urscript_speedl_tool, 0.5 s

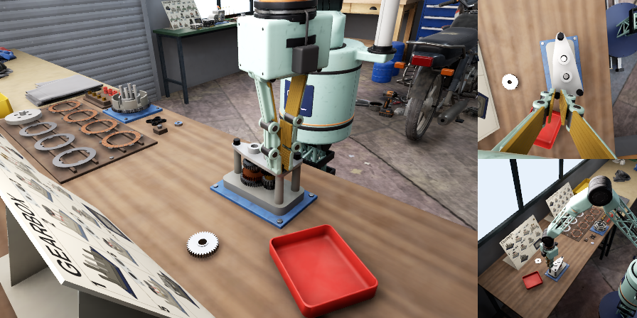R 65 298 508, 0 100 0, 86 0 50, 12. Base. Camera 1245, -2 50 86, 100 3 0

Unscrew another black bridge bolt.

speedl(in_tool([0.000, 0.001, 0.000, 0.00, 0.00, -0.91]), a=5)
rq_move(255)
set_base([0.000, 0.000, 0.000])
